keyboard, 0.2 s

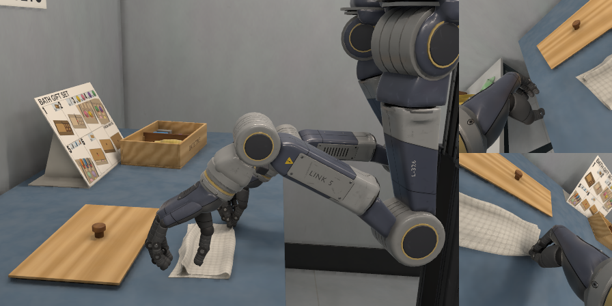R 14 456 1074, -5 100 -3, -94 -3 33, 0, tips 12 44 124, 21 49 125, 4 54 124, -13 47 122, -28 49 109. L -69 368 718, 0 100 0, 100 0 -8, 36, tips 15 -22 124, 21 -72 125, 4 -73 125, -13 -73 121, -27 -75 109. Base. Camera 475, 0 26 97, 100 -2 0

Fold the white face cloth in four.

R> a1 r5 l1
